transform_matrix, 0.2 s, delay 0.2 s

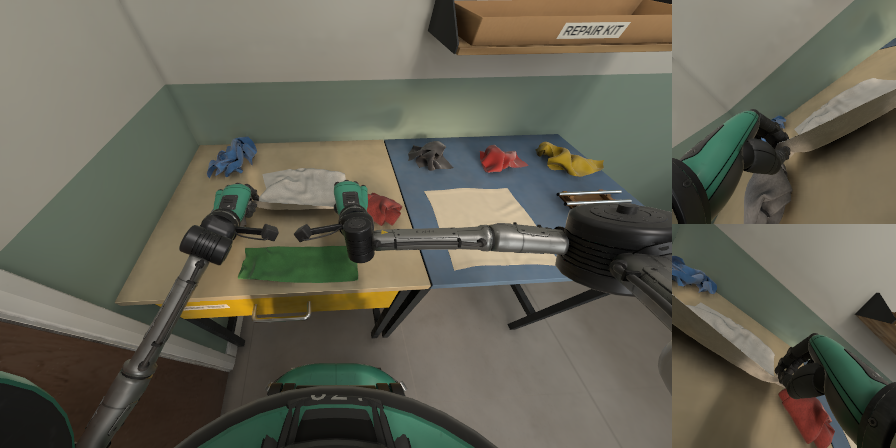R 535 -13 860, 52 4 -85, 85 5 52, 0, tips 15 49 120, 22 55 125, 4 55 125, -13 50 122, -28 52 109. L 526 217 861, 53 2 -85, -85 -5 -53, 0, tips 15 -49 120, 21 -58 125, 4 -53 123, -12 -52 122, -28 -54 109. Base. Head 0 46. Camera 128 0 1300, 61 0 -79, 0 -100 0
right matrix: -0.064 0.850 0.523 0.535 0.998 0.053 0.036 -0.013 0.002 0.525 -0.851 0.860; gripper: 0.000; thumb: 0.015 0.049 0.120; index: 0.022 0.055 0.125; middle: 0.004 0.055 0.125; ring: -0.013 0.050 0.122; little: -0.028 0.052 0.109
left matrix: 0.056 -0.849 0.525 0.526 -0.998 -0.051 0.024 0.217 0.006 -0.526 -0.851 0.861; gripper: 0.000; thumb: 0.015 -0.049 0.120; index: 0.021 -0.058 0.125; middle: 0.004 -0.053 0.123; ring: -0.012 -0.052 0.122; little: -0.028 -0.054 0.109
base: 0.000 0.000 0.000
head: 0.000 0.803

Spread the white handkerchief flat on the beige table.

right matrix: -0.063 0.842 0.536 0.506 0.998 0.052 0.036 -0.015 0.002 0.538 -0.843 0.836; thumb: 0.019 0.066 0.111; index: 0.020 0.040 0.118; middle: 0.005 0.047 0.121
left matrix: 0.056 -0.840 0.540 0.497 -0.998 -0.050 0.024 0.216 0.007 -0.540 -0.842 0.836; thumb: 0.019 -0.068 0.110; index: 0.020 -0.042 0.119; middle: 0.004 -0.049 0.121
